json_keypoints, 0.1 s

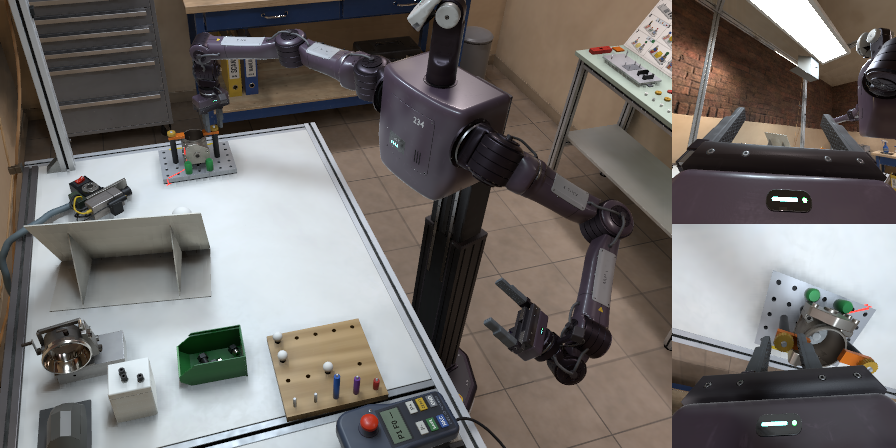R 321 -739 146, 0 1 -100, 99 10 0, 37. L 250 443 319, 45 -69 57, -84 -55 0, 110. Base. Camera 1052 953 1282, -45 -61 -65, -82 57 3
{"right": {"points": [320.8, -739.4, 265.8, 292.3, -741.7, 145.8, 349.3, -735.8, 145.8]}, "left": {"points": [195.9, 525.7, 251.4, 195.5, 407.5, 319.5, 304.4, 478.4, 319.3]}, "base": [0.0, 0.0, 0.000]}

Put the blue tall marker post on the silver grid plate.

{"right": {"points": [322.0, -737.0, 285.5, 294.2, -740.0, 165.3, 351.1, -733.6, 165.7]}, "left": {"points": [196.0, 525.5, 251.4, 195.5, 407.3, 319.5, 304.5, 478.2, 319.4]}, "base": [0.1, 0.0, 0.000]}
